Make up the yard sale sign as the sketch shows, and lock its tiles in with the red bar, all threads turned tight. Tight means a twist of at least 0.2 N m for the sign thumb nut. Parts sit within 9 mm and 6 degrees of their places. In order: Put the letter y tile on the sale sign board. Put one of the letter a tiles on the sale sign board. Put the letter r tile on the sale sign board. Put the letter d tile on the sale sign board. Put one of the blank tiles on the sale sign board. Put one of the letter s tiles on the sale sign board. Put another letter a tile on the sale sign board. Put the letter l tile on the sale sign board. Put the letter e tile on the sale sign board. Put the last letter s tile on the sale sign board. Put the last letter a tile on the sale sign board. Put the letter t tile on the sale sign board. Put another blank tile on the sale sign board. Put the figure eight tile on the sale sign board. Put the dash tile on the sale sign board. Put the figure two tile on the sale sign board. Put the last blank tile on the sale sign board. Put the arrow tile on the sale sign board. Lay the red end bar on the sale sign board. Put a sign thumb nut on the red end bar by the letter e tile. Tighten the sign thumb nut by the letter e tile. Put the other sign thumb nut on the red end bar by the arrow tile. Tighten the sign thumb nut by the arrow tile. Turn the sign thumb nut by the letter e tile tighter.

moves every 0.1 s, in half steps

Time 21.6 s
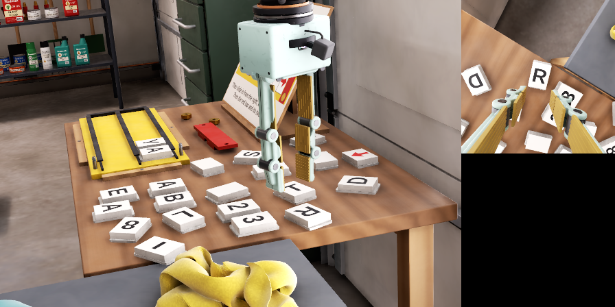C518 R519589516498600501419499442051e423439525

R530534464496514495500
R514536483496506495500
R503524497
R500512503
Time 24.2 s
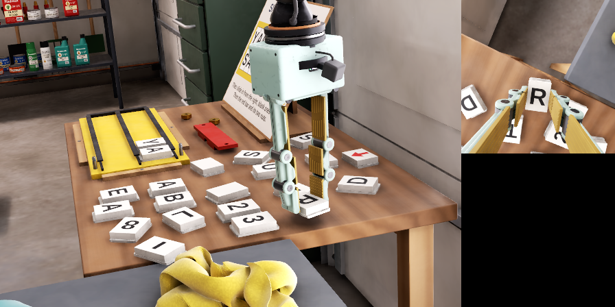C518 R522595513500600500417500445044e425443524

R444456564498468501500
R428470582500462503500
R420484592500458503500
R420494592501456504500
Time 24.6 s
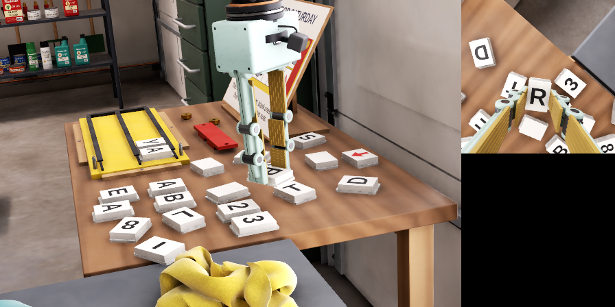C518 R508588529502600499435501424044e416427534

R419500590500456506500
R419500590500456506500
R419500593502456506500
R420500592504456505500
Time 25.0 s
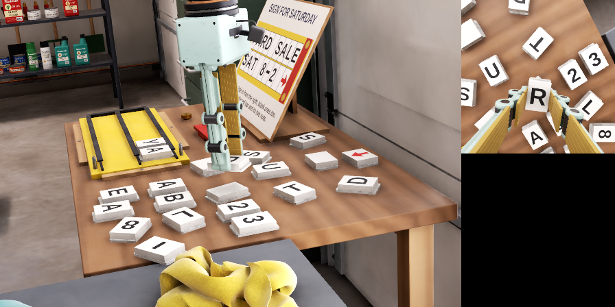C518 R491588549502600499463499407044e409417546

R420500592501456504500
R420500592501458504500
R420500592501458504500
R421500589504456505500
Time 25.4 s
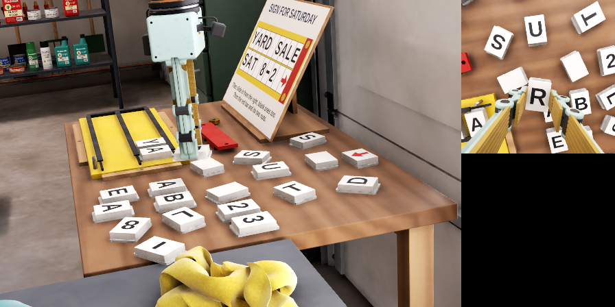C518 R474588569502600498495498400044e401410559

R427500584504460505500
R434504574501466504500
R452518554501474504500
R470532533503484503500
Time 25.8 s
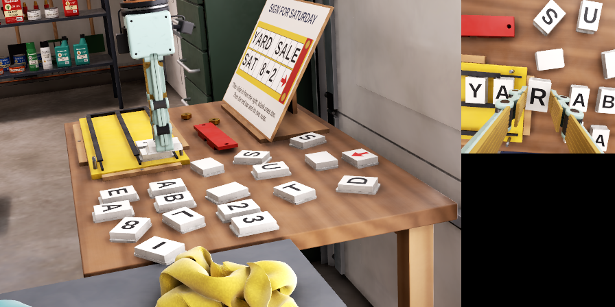C518 R460589584501600498521498402044e395406569

R487540516503492503500
R497534505
R502520499
hold
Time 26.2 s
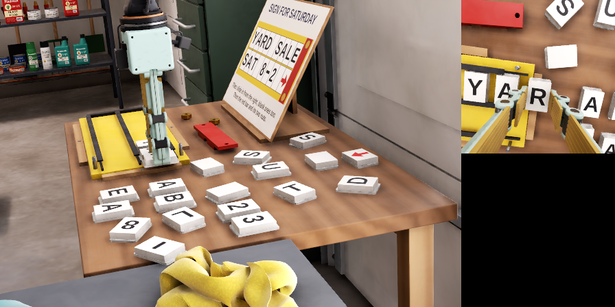C518 R458596586500600499525499403044e399411571

R500498500
hold
R501502502
R501506502
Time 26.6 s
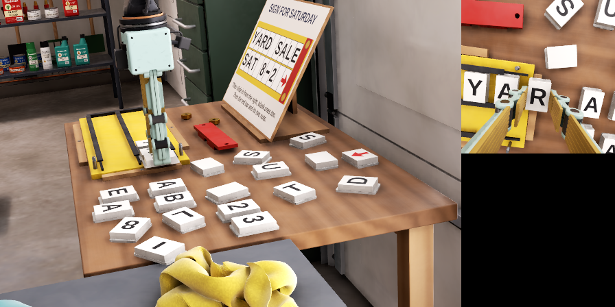C518 R458596586500600499525499403044e399411571

R498510504
R495508515
R492504531
R488504547
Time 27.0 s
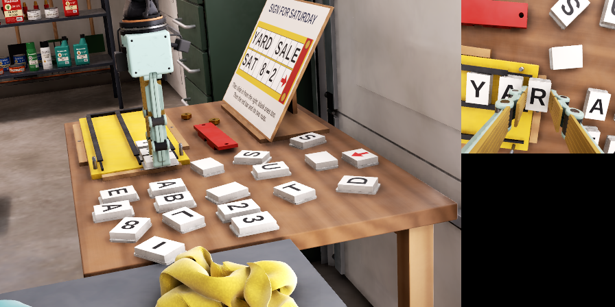C518 R457598590500600499524499403044e399412574

R486504557
R484504555
R486504549
R492504531503500500500
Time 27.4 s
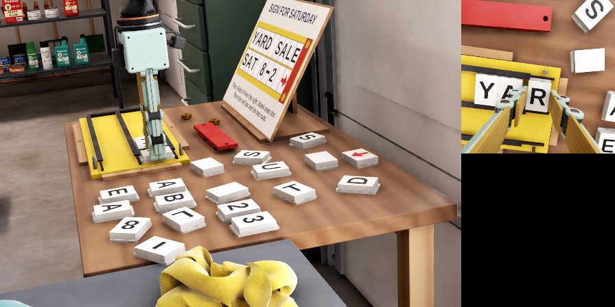C518 R454598601500600499524498403044e397412582

hold
hold
hold
R500504497500500500510
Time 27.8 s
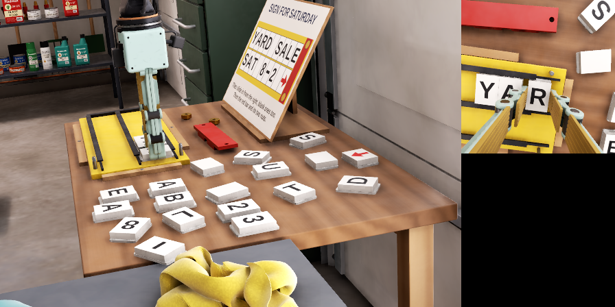C518 R454598603500600500525500403044e397412582

R499504498500500500508
hold
hold
R502502499
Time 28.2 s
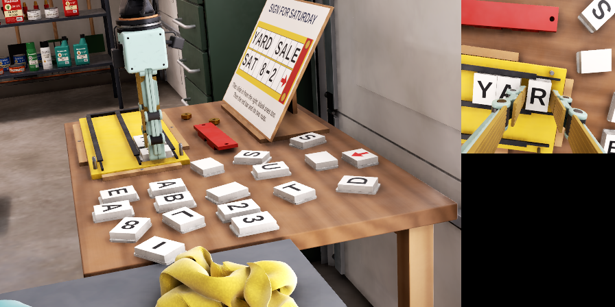C518 R454598603500600500525500403052e397412582

hold
R502492499
R500476500
R512460492500492500500
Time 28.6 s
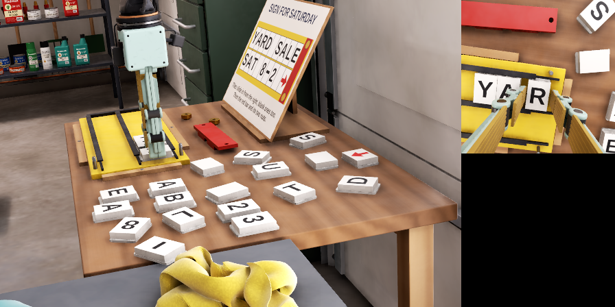C518 R454596602500600500525500403052e396411581

R533454480500476500500
R555466463498458501500
R575486452498444501500
R587500444500436500500
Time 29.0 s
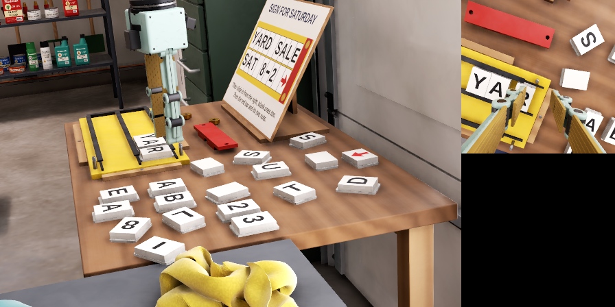C518 R465589596500600500551500414052e397410575

R591502441500432500500
R594500441500430497500
R596502440500430497500
R593502439499432496500
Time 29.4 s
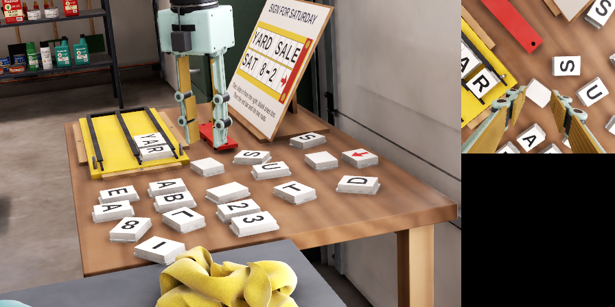C518 R485589583499600501588502452052e407418566

R593502439499432496500
R593500439499430496500
R594502441499430496500
R594502441499430496500
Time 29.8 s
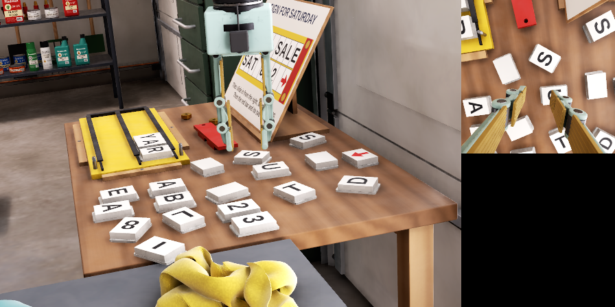C518 R504589570498600501600502502052e416428557

R596502440499430496500
R597502438500430494500
R597504438500430494500
R599504437499428496500
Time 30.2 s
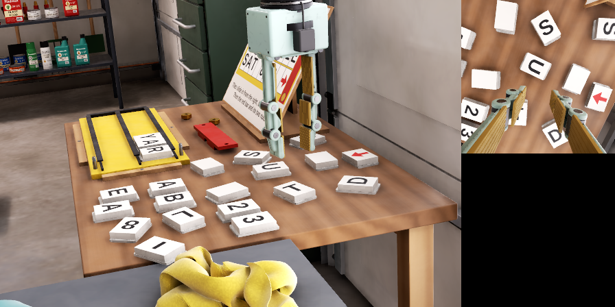C518 R525589556498600501585501553052e426442549

R597504438499428496500
R591502443500434494500
R578508449500444494500
R558524464499458493500
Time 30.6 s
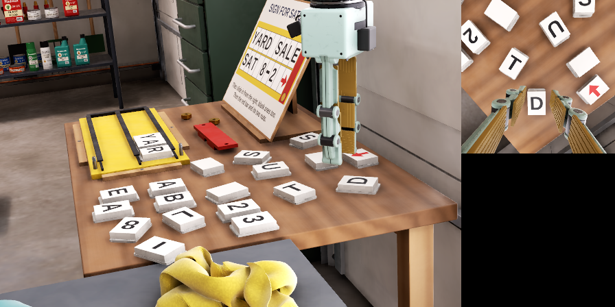C518 R544589544498600501549500587052e435462542

R537538479498474494500
R519534492
R507524499
R498512501
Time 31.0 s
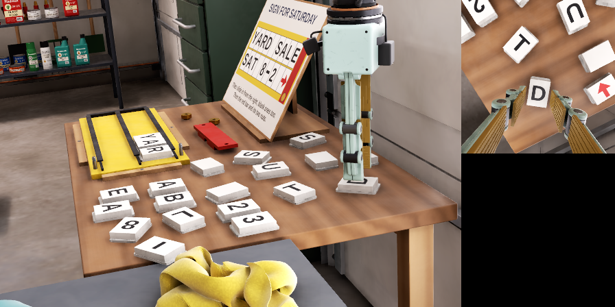C518 R549595541499600500538500592052e439470540

R498504501500500497500
hold
hold
R501514502500502500500
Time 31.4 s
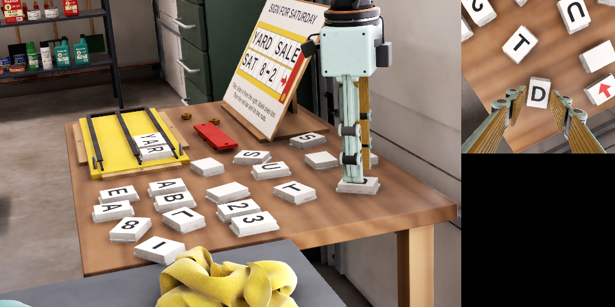C518 R548596541500600500538500593052e438469540

R503524503500504500500
R501528502
R500518500
R500508500
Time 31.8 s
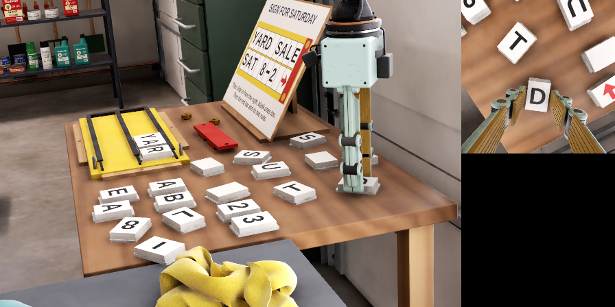C518 R549601541500600500540500592052e439472540

hold
hold
hold
R500500500500500500482
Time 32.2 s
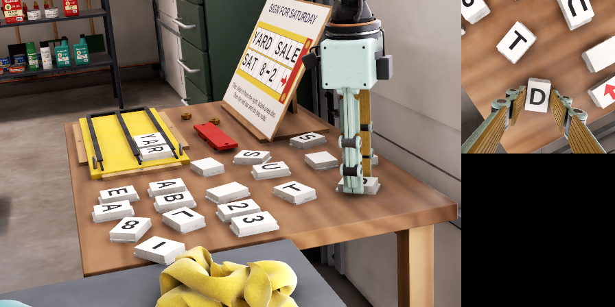C518 R549601541500600500540500592052e439472540

hold
hold
hold
hold
hold
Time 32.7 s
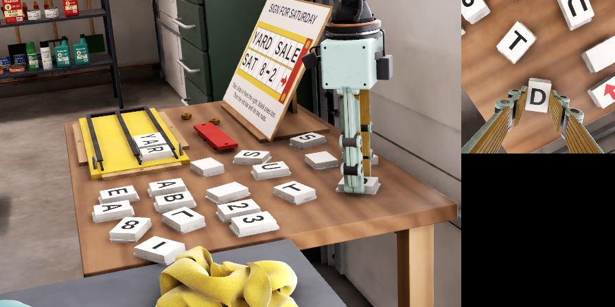C518 R549601541500600500540500592044e439472540

R500490500
R500474500
R487458506500510500500
R465452517500528500500
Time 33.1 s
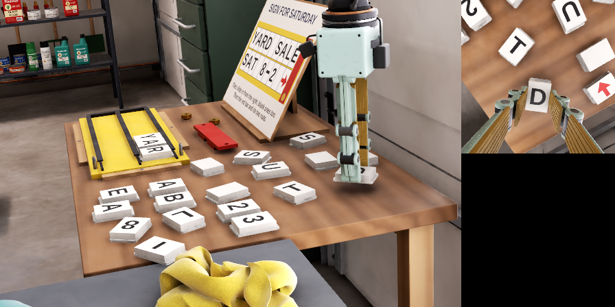C518 R547595542500600501545499589044e438468541

R441454529500546500500
R420462539498562501500
R407476545500572503500
R402488549501574504500
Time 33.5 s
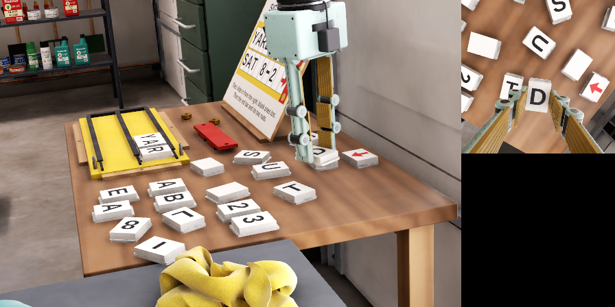C518 R529588551503600500581497558044e427445546

R401494547502574506500
R403500546501574507500
R404500548501574507500
R407500548502574506500
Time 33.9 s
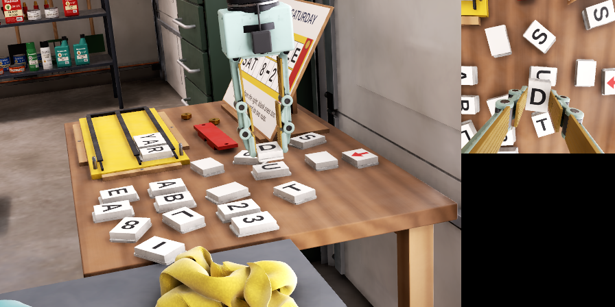C518 R508588561502600500600498506044e417429552

R408498547501572504500
R409500544501572504500
R409502544502570506500
R410500545502570506500
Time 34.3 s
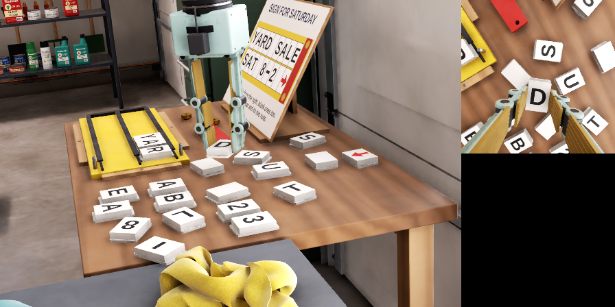C518 R488588571502600500588498453044e408418558

R410498545501572504500
R408500547501572504500
R410500545501570504500
R411500544501568504500
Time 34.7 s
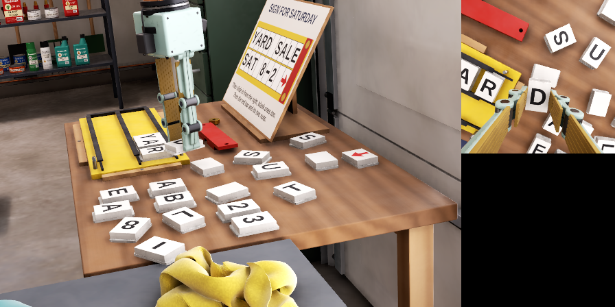C518 R469588581502600499551498414044e399409565

R422508538501560504500
R445526528501544504500
R469538516502526506500
R490538506
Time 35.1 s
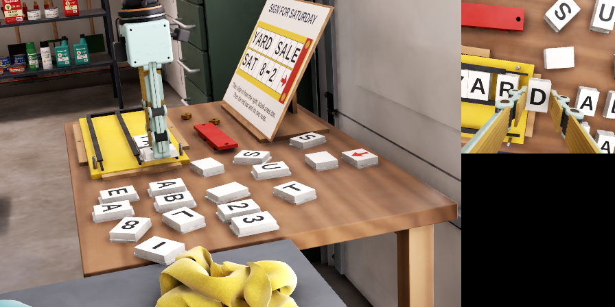C518 R458593586500600499525499403044e397408571

R498528501
hold
hold
hold
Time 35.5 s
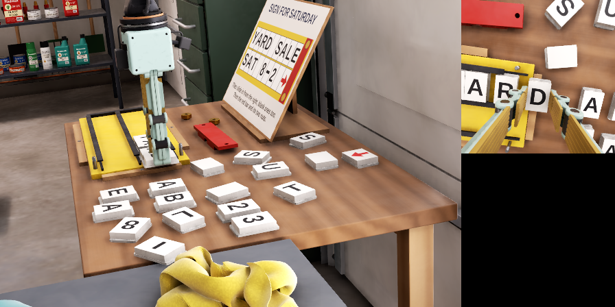C518 R458596586500600500525500403044e399411571

hold
R501506502
R500512506
R497512518
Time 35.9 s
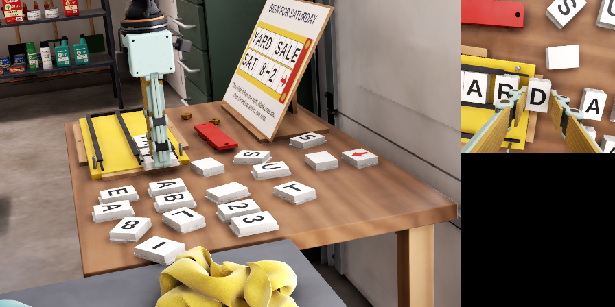C518 R458598587499600500525500403044e400411571

R493504529
R489502546
R486504557
R484504558
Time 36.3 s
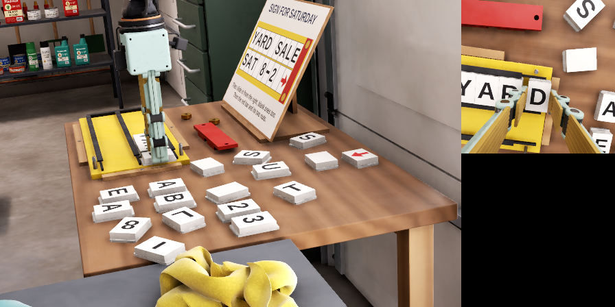C518 R455598597500600499525499403044e398412577

R487504550
R492504531
hold
hold
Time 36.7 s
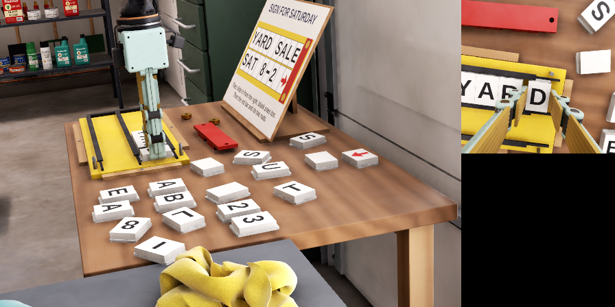C518 R454598603500600500525500403044e397412582

hold
R502504499500500500510
R502504499500500500508
hold
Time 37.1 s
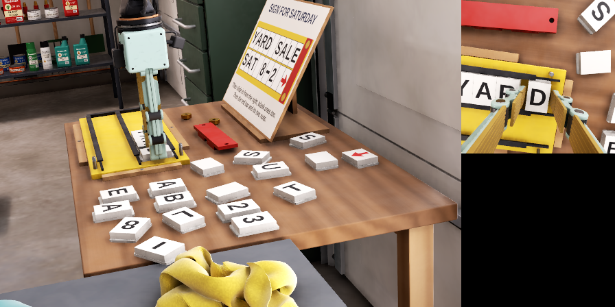C518 R454598603500600500525500403052e397412582

hold
R499494498
R499476498
R506460495500510500500
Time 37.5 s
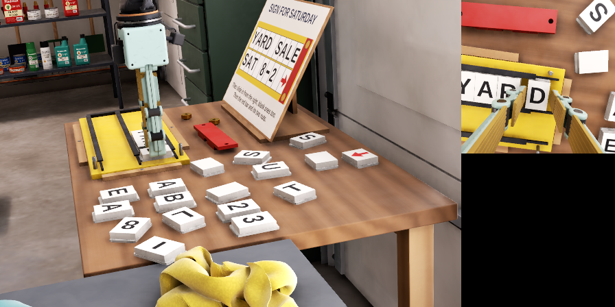C518 R454595602500600500524500403052e396411581

R518454487500524500500
R530466477500544500500
R544484468498564501500
R554498462498574501500
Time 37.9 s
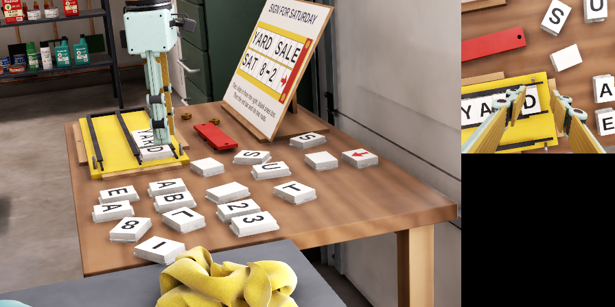C518 R462589597500600500486500401052e395408577

R557502459500576500500
R554500459500576500500
R554500459499578498500
R551502462499574498500
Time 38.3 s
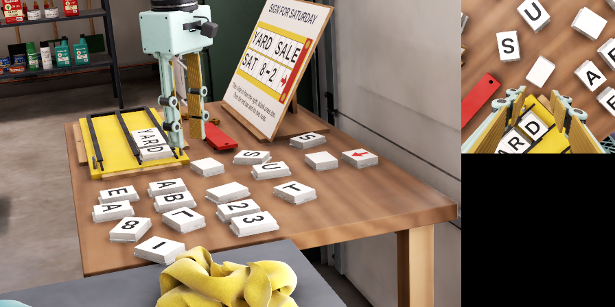C518 R474589588498600500434499425052e401413570

R547502465500566497500
R539510472500554497500
R527524479497538497500
R514534488497520497500
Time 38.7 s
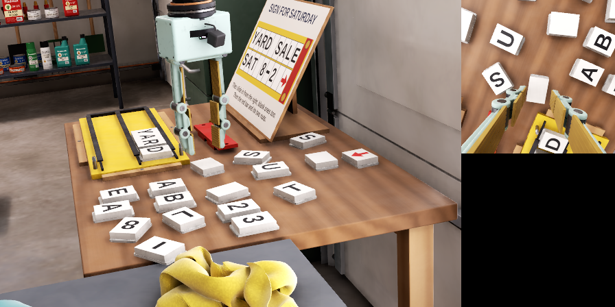C518 R481592582499600500411499454052e406417566

R506530498
R500518500
hold
R500502500
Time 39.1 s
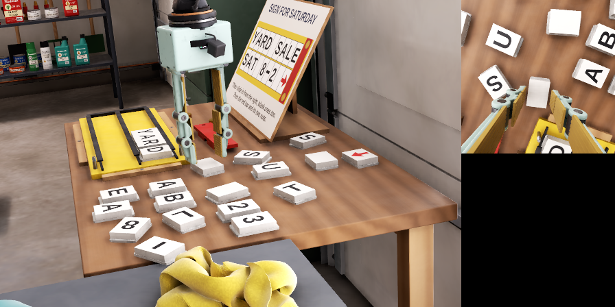C518 R481596582500600500411500455052e408420567

R500500500500500500500
hold
hold
R498512501
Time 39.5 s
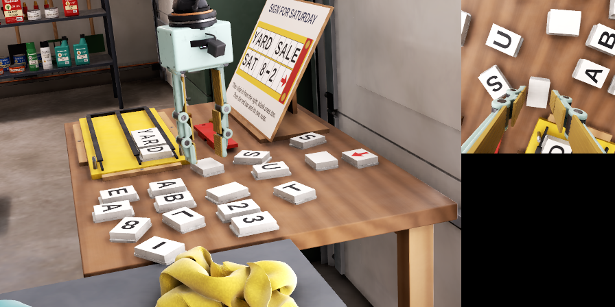C518 R481596582500600500411500455052e408420567

R498524501
R500526500
R500516500
R500508500
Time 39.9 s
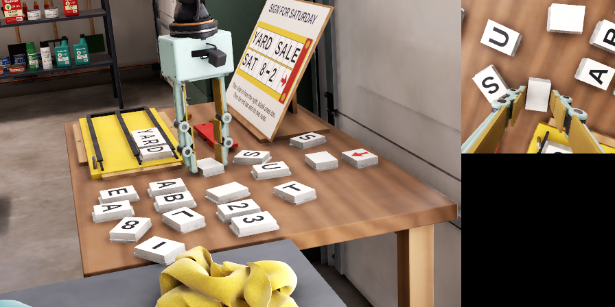C518 R481601582499600500411499455052e411423567

hold
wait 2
R500500500500500500482
hold
hold
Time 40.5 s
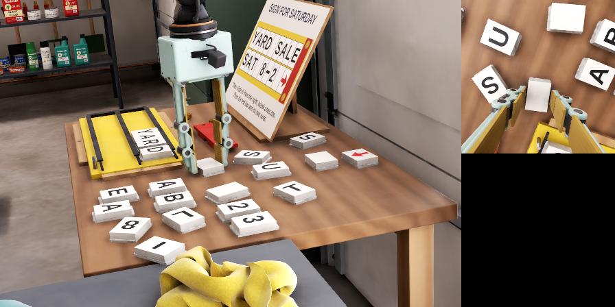C518 R481601582500600500411500455049e411423567

hold
hold
hold
R500490500
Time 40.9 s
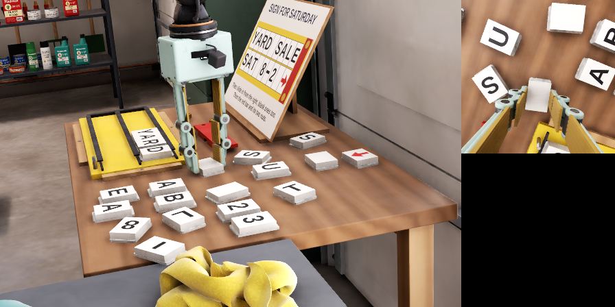C518 R481601582500600500411500455044e411423567

R500474500
R494458500500492500500
R486452502500476500500
R473456505500456500500
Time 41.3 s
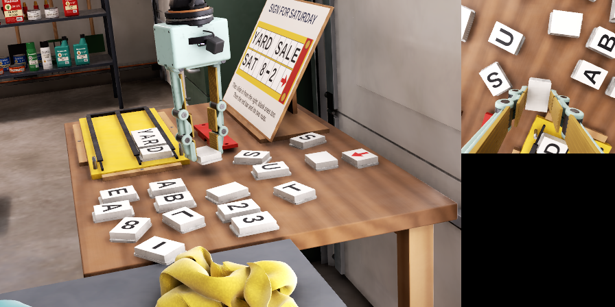C518 R480593582500600500415500448044e406417567

R462464508498438501500
R455478509500426503500
R455490509500424503500
R456498506500424503500
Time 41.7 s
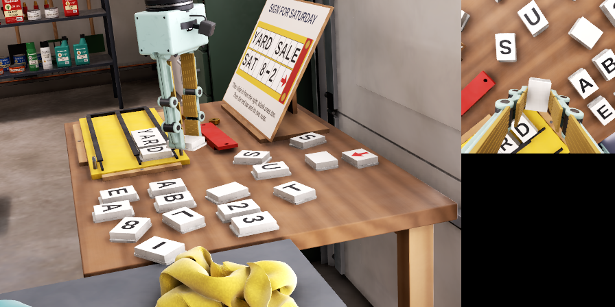C518 R471588584501600500453500412044e399410568

R454500508500424503500
R456500506500426503500
R458500507498432501500
R468508506498446501500
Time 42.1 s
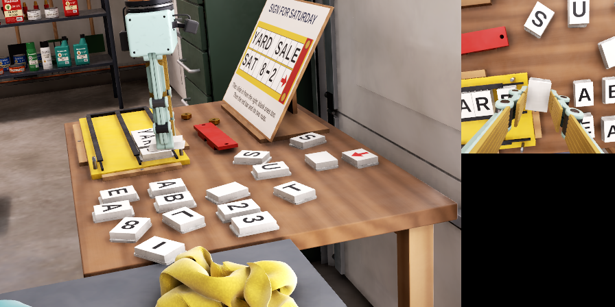C518 R461588586501600500506500400044e395406569

R478526505500464503500
R488538502500480503500
R497536500501492502500
R499524498
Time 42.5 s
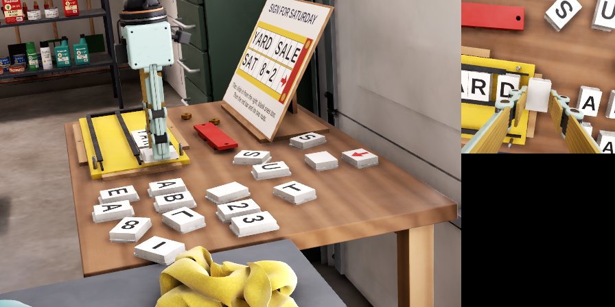C518 R458594587500600499525500403044e398410571

R500514500
R500502500
hold
hold
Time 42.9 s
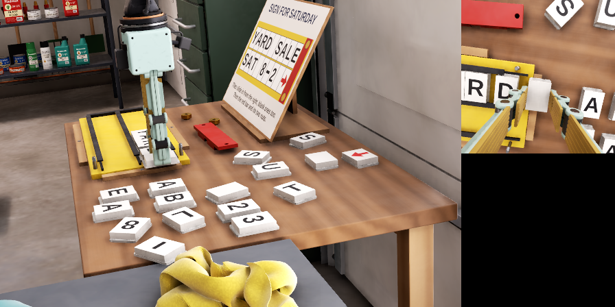C518 R458596586500600500524500403044e399411571

R500504503
R498508504
R496508517
R493504529
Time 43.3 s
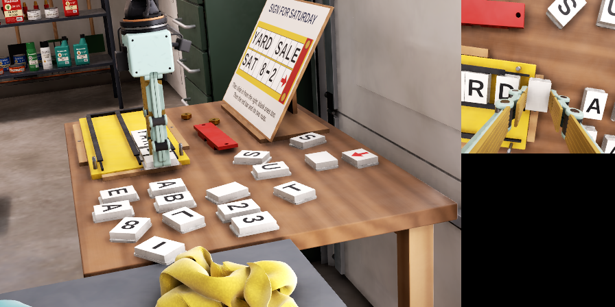C518 R458597588500600500524500403044e400411572

R488504544499498498500
R486504557
R484502558
R486502549
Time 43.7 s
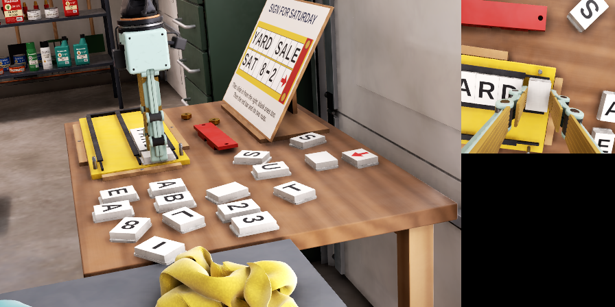C518 R455598599500600498525498403044e398412580

R492502528
R498502510
hold
hold
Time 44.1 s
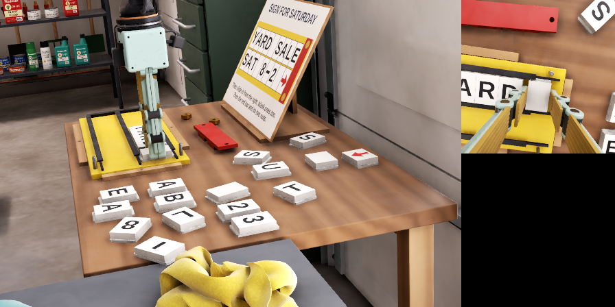C518 R454598603500600499525499403044e397412582

R500502500500502500510
R500502500500500500508
hold
hold
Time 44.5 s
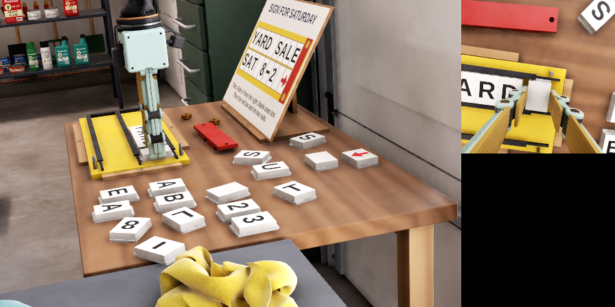C518 R454598603500600500525500403044e397412582

hold
hold
hold
hold
